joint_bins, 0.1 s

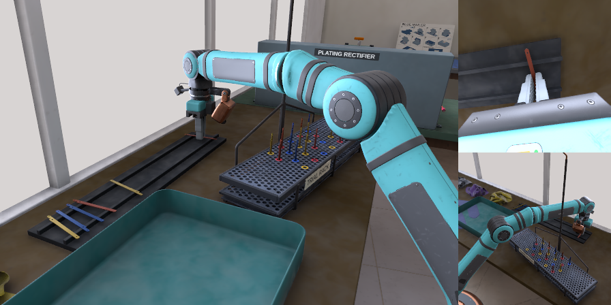R joints 6 40 55 0 84 148, 1030 -105 28, 0 0 -100, 43 -90 0, 7. Base. Camera 189 600 438, 65 -65 -39, -70 -72 2

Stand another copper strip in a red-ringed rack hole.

128 128 128 128 129 128 7 128 128 128
